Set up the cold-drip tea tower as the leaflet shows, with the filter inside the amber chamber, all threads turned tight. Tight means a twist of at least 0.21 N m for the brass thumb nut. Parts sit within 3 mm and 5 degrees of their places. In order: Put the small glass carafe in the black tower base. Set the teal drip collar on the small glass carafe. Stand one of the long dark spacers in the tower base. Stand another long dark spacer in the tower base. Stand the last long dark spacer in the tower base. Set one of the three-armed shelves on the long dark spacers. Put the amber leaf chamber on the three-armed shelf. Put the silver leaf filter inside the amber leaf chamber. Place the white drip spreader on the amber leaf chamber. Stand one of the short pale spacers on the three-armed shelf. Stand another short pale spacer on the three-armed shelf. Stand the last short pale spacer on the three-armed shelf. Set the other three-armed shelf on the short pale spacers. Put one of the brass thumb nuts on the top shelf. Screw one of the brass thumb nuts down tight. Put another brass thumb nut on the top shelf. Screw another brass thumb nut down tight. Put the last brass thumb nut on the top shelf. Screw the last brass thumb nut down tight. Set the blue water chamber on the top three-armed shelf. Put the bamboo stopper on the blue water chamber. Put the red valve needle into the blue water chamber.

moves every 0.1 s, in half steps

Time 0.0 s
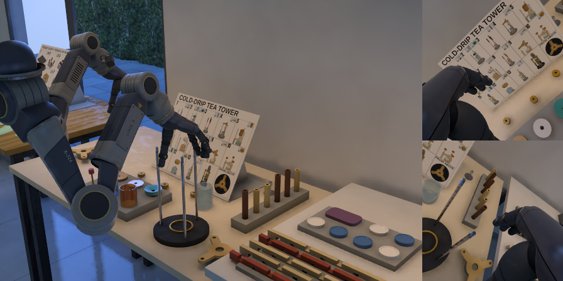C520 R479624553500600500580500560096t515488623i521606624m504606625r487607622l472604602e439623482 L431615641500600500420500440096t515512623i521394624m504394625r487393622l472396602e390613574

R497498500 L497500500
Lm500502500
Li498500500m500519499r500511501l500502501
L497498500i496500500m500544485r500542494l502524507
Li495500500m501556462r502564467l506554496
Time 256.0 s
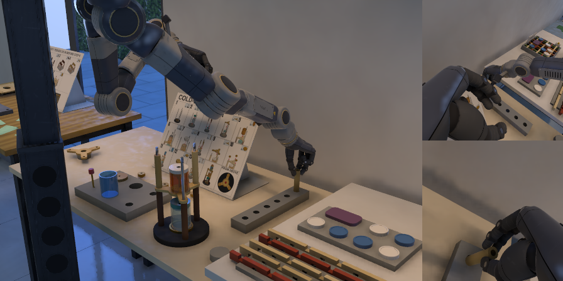C520 R566668628500600500580500560009t515535624i523558625m506560625r490540562l479539556e502584555 L488594650513565425401500483026t514474625i523433626m506433625r490460566l479461559e421609635

Ri499495498r500500497l500500498
Rr500500497l500500498
Rl500500498
R497484498r500501497l500501498
R497458498
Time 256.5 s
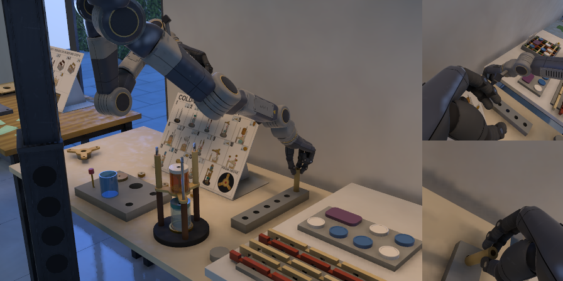C520 R566666628500600500580500560009t515535624i523558625m507560626r490541558l479540553e502584554 L488594650513565425401500483026t514474625i523433626m506433625r490460566l479461559e421609635

R498430499e518492461
R498406499r499501499l500501499e523486457
R498394496m499492496e522482462
R498390496t501514495i499494498m499491496r500501499l500501499e521478471
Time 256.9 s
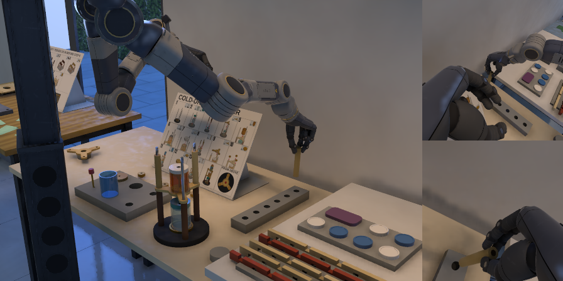C520 R566645627501600500580500560009t515535624i523558625m506560625r490542557l478541552e506582544 L488594650513565425401500483026t514474625i523433626m506433625r490460566l479461559e421609636

R498390499t501516495m499490496r500501499e522474479
R499390502i499493498m500490496e524470487
R497394500r500501499e523468492
R498402499e522466496
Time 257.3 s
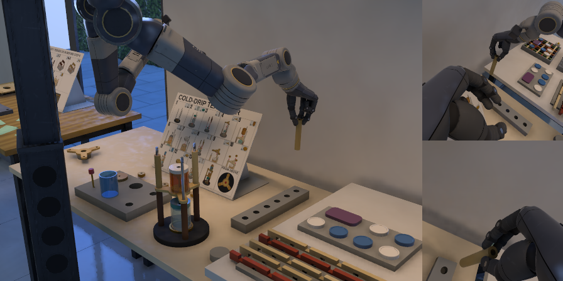C520 R566622628501600500580500560008t515535624i524558625m506559625r490543556l478542551e510576540 L488594650513565425401500483026t514474625i523433626m506433625r490460566l479461559e421609635

R498430499
R498468499t500513496i498494498m500492497
Rt500511497i499496498m500493497
hold
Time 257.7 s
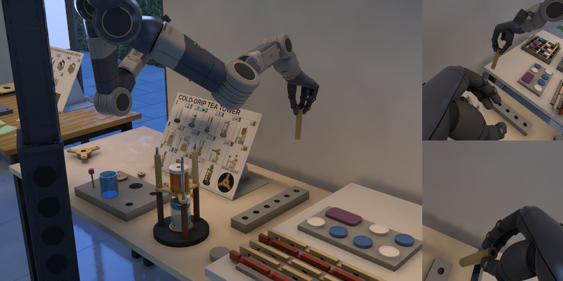C520 R566616627500600500580500560009t515535625i524557625m506560626r490543556l478542551e512573540 L488594650513565425401500483026t514474625i523433626m506433625r490460566l479461559e421609635

hold
hold
hold
R498498499
R500498500
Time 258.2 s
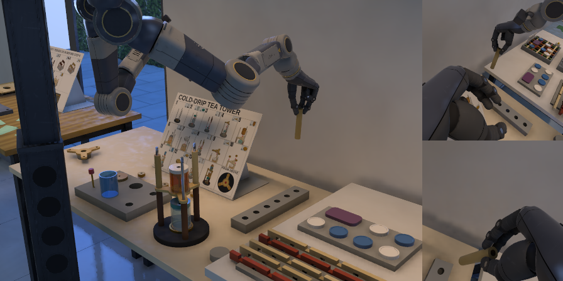C520 R566616627500600500580500560009t515535625i524558625m507560626r490543556l478542551e512573540 L488594650513565425401500483026t514474625i523433626m506433625r490460566l479461559e421609635

hold
R497498500
hold
hold
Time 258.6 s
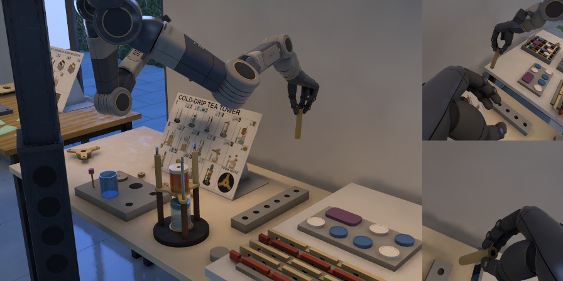C520 R566616628500600500580500560009t515535625i524558625m507560626r490543556l478542551e513573540 L488594650513565425401500483026t514474625i523433626m506433625r490460566l479461559e421609635

B495503500
B486510500
B475517500
B466522500
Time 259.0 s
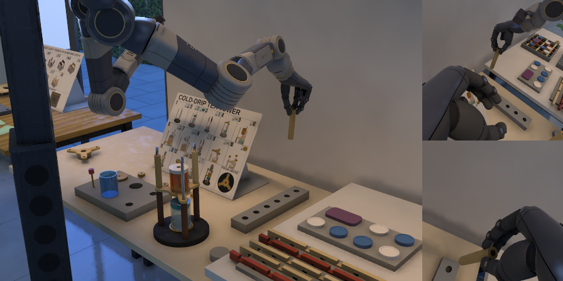C520 R559617629499600500580500560009t515535625i524558625m507560626r490543556l478542551e506573542 L480594652512565425401499484026t514474625i523433626m506433625r490460566l479461559e414609637

B459527500
B453532499
B449535499
Rt501511496i499496499m499492496 B447536500
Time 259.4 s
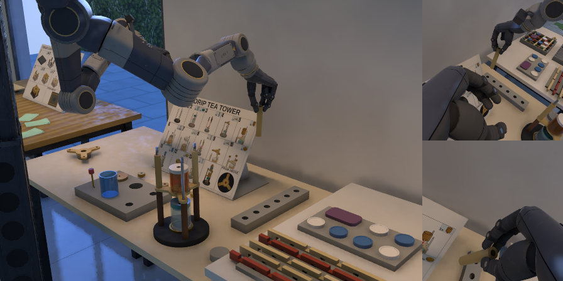C520 R533616636500600500580500560009t515535625i524558625m507560625r490543556l478542551e482573547 L454594658513565425401500483026t514474625i523433626m506433625r490460566l479461559e391609643

R500500500 B447535500
B449534499
B454531499
B460527500
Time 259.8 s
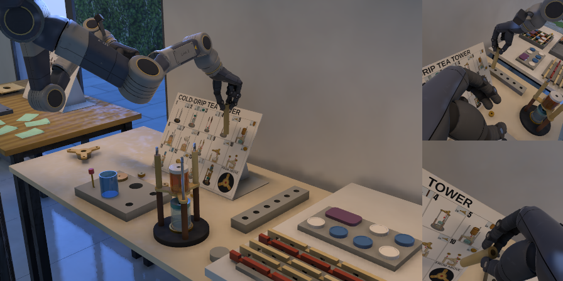C520 R507616642500600500580500559008t515535624i524558625m506559625r490543556l478542551e457573554 L429594665513565425401500484026t514474625i523433626m506433625r490460566l479461559e366609650

B467522500
B476516500
B486510500
L503500495500500500500
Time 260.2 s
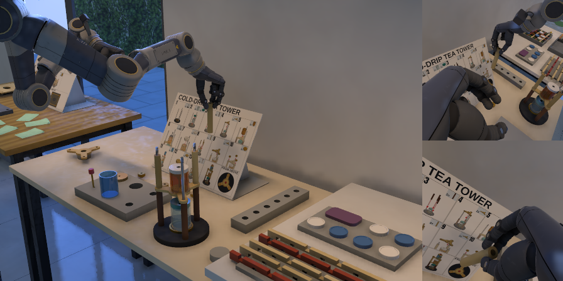C520 R497616645500600500580500559008t515535624i524558625m506559625r490543556l478542551e444573558 L418594668513565425401500484026t514474625i523433626m506433625r490460566l479461559e353609653

hold
hold
hold
hold
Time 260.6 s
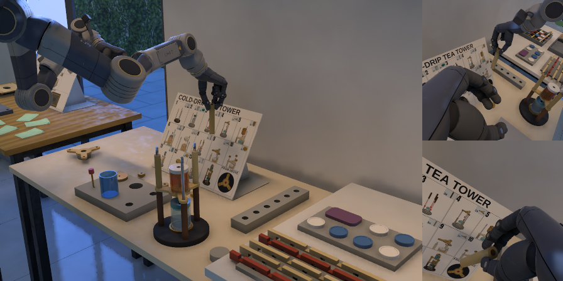C520 R498617645500600500580500559008t515535624i524558625m506559625r490543556l478542551e444573558 L420594667512565425401500484026t514474625i523433626m506433625r490460566l479461559e353609653

hold
hold
hold
hold
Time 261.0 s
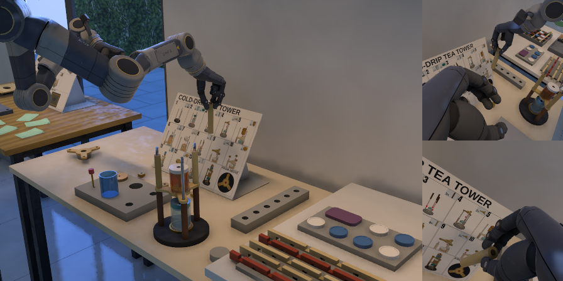C520 R497616645500600500580500559008t515535624i524558625m506559625r490543556l478542551e444573557 L419594667513564425401500483026t514474625i523433626m506433625r490460566l479461559e352609653

hold
R495474489
R491450474
R486446444
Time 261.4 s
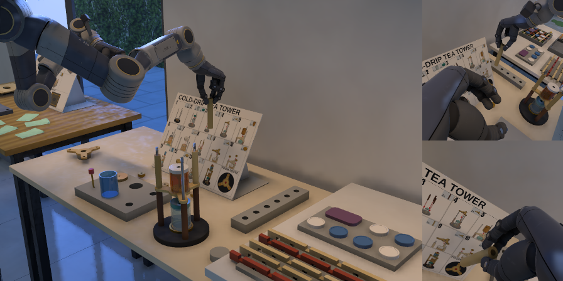C520 R497610641500600500580500560008t515535624i524558625m506559625r490543556l478542551e444572555 L419594667513564425401500484026t514474625i523433626m506433625r490460566l479461559e352609653

R482456416t501512497i498495498m500492496
R482470398500498500500e482514418
R481480393t501513496i498494498m500491496e473516414
R476486392499498502500t501516495i499494498e465518418
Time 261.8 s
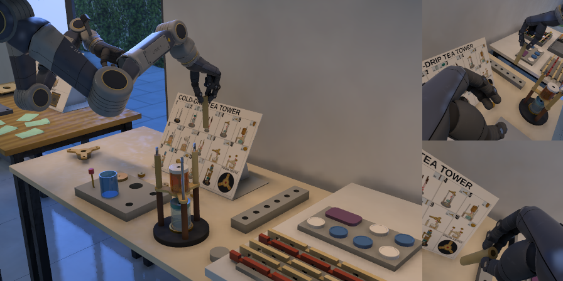C520 R493603619501600501580499560008t515535625i523558625m506559625r490543556l478542551e440576538 L419594667513564425401500484026t514474625i523433626m506433625r490460566l479461559e352609653

R476486392t501517494i499493498m500490495e459518424
R477486395499498502500t501516494e453516428
R478486393e450514432
R478486393e446512437
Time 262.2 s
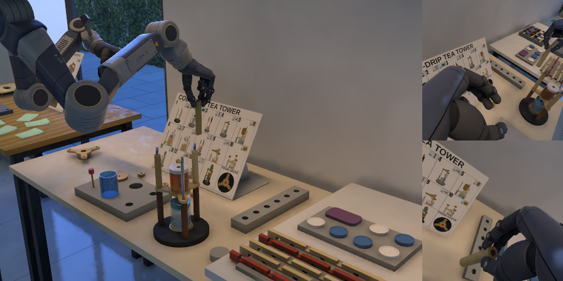C520 R488600596501600500579499561008t515535624i524557625m506559625r490543556l478542551e429580522 L419594667513564425401500484026t514474625i523433626m506433625r490460566l479461559e352609653

R478486393499498502500e444510441
R478486393
R477488395
R479492406
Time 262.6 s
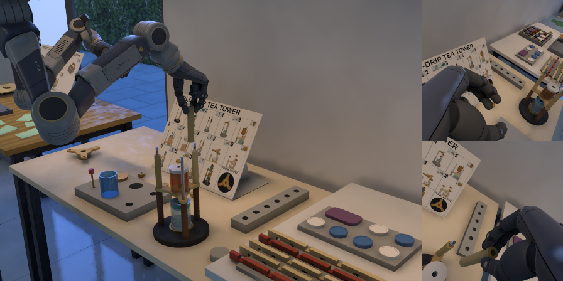C520 R484598573501600500579499561008t515535624i524557625m506559625r490543556l478542551e416582510 L419594667513565425401500484026t514474625i523433626m506433625r490460566l479461559e352609653

R482498421
R489510443t501513496i499495498m500491496
R491520464t500510497i499496498m500492496e471508489
R494516484
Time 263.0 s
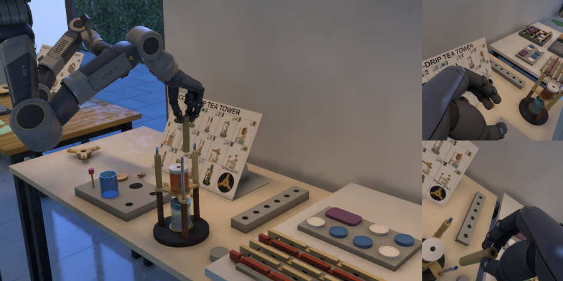C520 R482600562500600500579500561009t515534624i524557625m506559625r490543556l478542551e407585506 L419594667513565425401500484026t514474625i523433626m506433625r490460566l479461559e353609653

hold
Rt501511497
R497498500
hold
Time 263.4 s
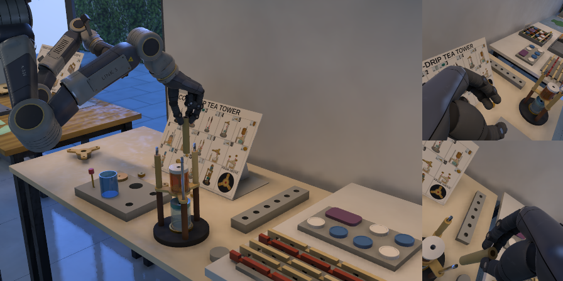C520 R482601562500600500579500561009t515534625i524557624m507559625r490543556l478542551e406585506 L419594667513565425401500484026t514474625i523433626m506433625r490460566l479461559e353609653

R492500501498498499500
R488502503496498499500
R488502503494500498500
R488502503492502497500
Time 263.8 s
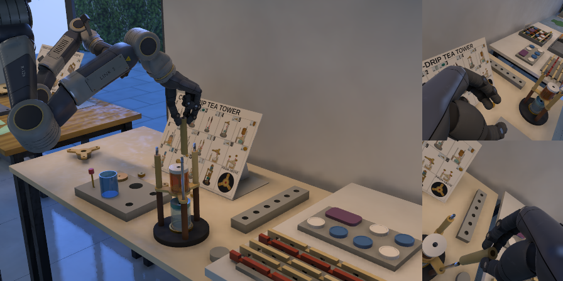C520 R480601562501600497579501562009t515534625i524557624m507559625r490543556l478542551e405585506 L419594667513565425401500484026t514474625i523433626m506433625r490460566l479461559e353609653

R486502502494500498500
R488504503497500498500
R492506501498500499500
R494508501
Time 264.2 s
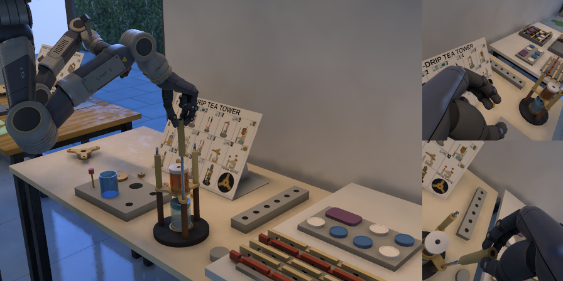C520 R478603563502600494579502562009t515534625i524557624m507559625r490543556l478542551e404586506 L419594667513565425401500484026t514474625i523433626m506433625r490460566l479461559e353609653

R497510500
R497512500
R497510500
R497508500
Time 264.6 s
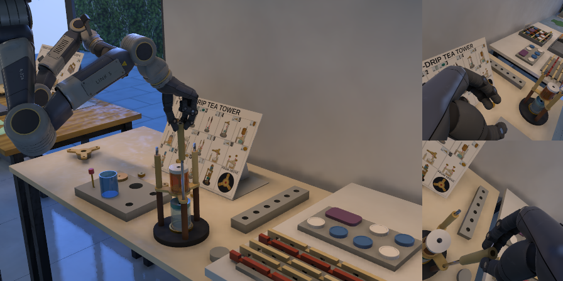C520 R478605563502600494579502562009t515534625i524557624m507559625r490543556l478542551e403587507 L419594667513565425401500484026t514474625i523433626m506433625r490460566l479461559e353609653

R497504500
hold
hold
R497518500
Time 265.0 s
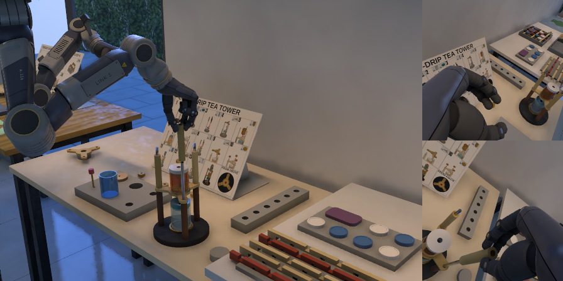C520 R478606563502600494579502562009t515534625i524557624m507559625r490543556l478542551e402588507 L419594667513565425401500484026t514474625i523433626m506433625r490460566l479461559e353609653

R499538502
R499554502
R498562499e472520515
R497566500497500500500
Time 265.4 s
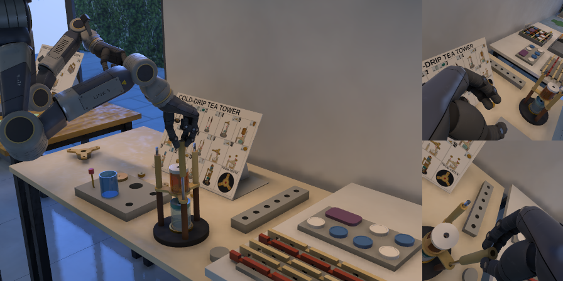C520 R479619563502600494579502562009t515534625i524557624m507559625r490543556l478542551e397592510 L419594667513565425401500484026t514474625i523433626m506433625r490460566l479461559e353609653

R497564500
R497556500
R499544502
R499532502
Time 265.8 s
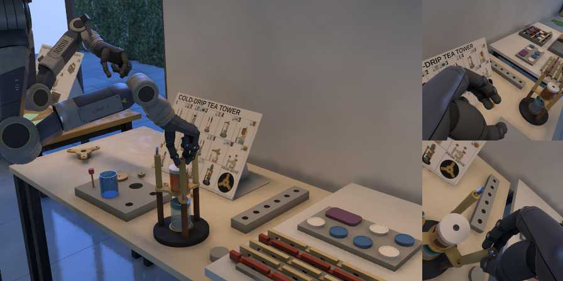C520 R479630563501600493579503562009t515534625i524557624m507559625r490543556l478542551e392596514 L419594667513565425401500484026t514474625i523433626m506433625r490460566l479461559e353609653

R497526500
R497520500
R498514499
R498506499
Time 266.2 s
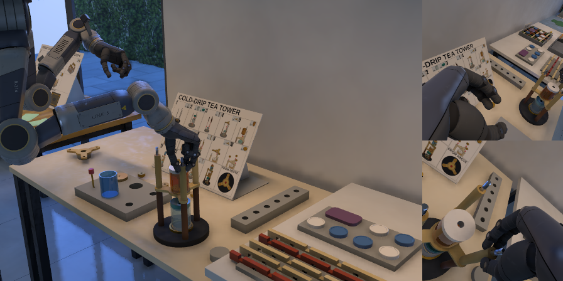C520 R479635563502600493579503562009t515534625i524557624m507559625r490543556l478542551e391598515 L419594667513565425401500484026t514474625i523433626m506433625r490460566l479461559e353609653

hold
Rt501512496i499497499
hold
Rt501509497i499498499m499494497 L496502502t501503500i500497500m500496500
Rt500503499i500499500m500498499 L482516514504494501500t501507500i500493500m500493500
Rt500499500i500501500m500501500 L466534527509488501500m500493500
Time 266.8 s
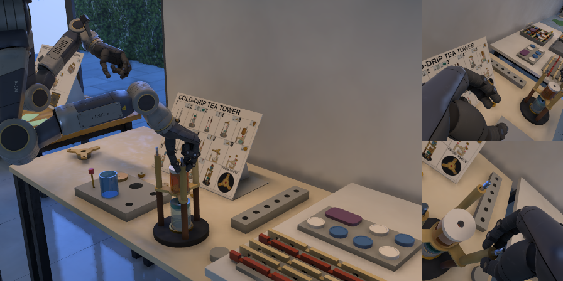C520 R479635563502600493579503562009t515534624i524558624m506559624r490543556l478542551e391598515 L418595668514565426402500482032t515476625i523430626m506430625r490460566l479461559e351609652

Rt500498500i500502500m501502500 L452550540513482502500
R497494500t500497500i500503500m500503500 L444560548517478504500
R498474499500502500500t500496500i500504500m500504500 L440566550520474507500
R500448493502502501500t500494500i500507500m500507500r500500503l500499501e518482481 L441566549521472508500
